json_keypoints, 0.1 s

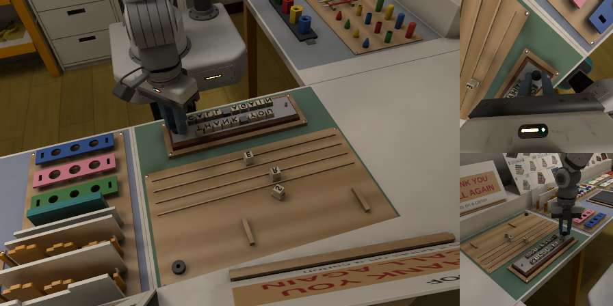R 383 -9 844, 0 0 -100, -75 -66 0, 20. Camera 922 -12 1349, -64 13 -75, 27 96 -6
{"arm": {"points": [382.2, -9.1, 964.1, 397.4, 3.8, 844.1, 367.7, -22.5, 844.1]}}

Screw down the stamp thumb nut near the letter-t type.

{"arm": {"points": [382.4, -9.9, 962.9, 392.3, -8.2, 842.9, 372.8, -12.5, 842.9]}}
